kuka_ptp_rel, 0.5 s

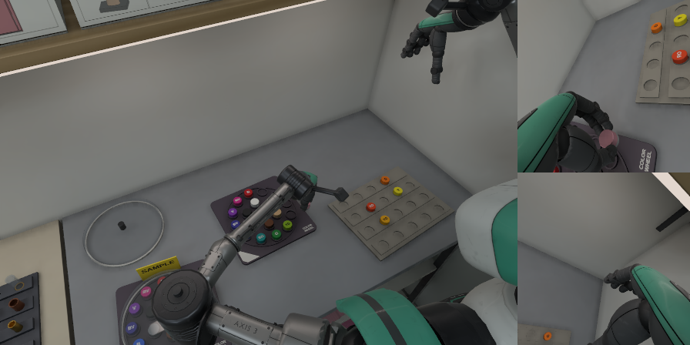R joints 104 22 -42 80 51 -114 36, 570 -133 424, 0 0 -100, 100 0 0, 96, tips 15 -12 123, 21 106 124, 4 106 125, -13 107 122, -28 104 102. L joints 80 59 -77 115 64 -58 28, 512 134 79, 0 1 -100, -84 54 0, 18, tips 15 -31 124, 24 -64 125, 7 -64 125, -10 -42 56, -22 -42 51. Torso joints 224. Base. Camera -14 377 821, 66 -14 -73, -24 -97 -3

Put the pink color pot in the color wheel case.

R: PTP_REL {A1 0.11, A2 -0.02, A3 0.02, A4 -0.02, A5 0.01, A6 -0.06, A7 0.00}
L: PTP_REL {A1 0.11, A2 0.81, A3 -0.95, A4 -13.28, A5 6.92, A6 5.52, A7 -11.89}
L: GRIP(3.5)
